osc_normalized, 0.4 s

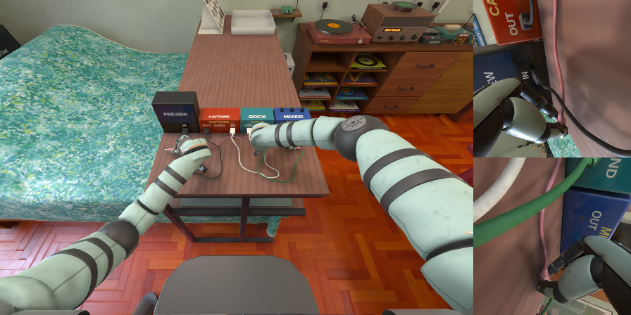R 577 -235 11, -21 -75 -63, 96 -27 0, 0, tips 13 30 104, 14 49 106, 5 37 54. L 551 236 29, 7 77 -63, -100 10 1, 1, tips 12 -30 105, 14 -48 107, 5 -38 53. Base. Head 0 49. Camera 116 0 571, 59 0 -81, 0 -100 0

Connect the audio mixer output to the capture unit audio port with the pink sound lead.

[0.020, 0.094, 0.159, -0.005, -0.009, 0.175, 1.00, 0.002, -0.027, 0.010, -0.003, 0.027, 0.014, 0.000, 0.000, 0.002, -0.416, -0.056, 0.216, 0.002, 0.001, -0.152, 1.00, 0.003, -0.009, -0.004, 0.002, 0.002, -0.002, 0.000, 0.002, 0.006, 0.000, 0.000, 0.000, 0.000, 0.000]
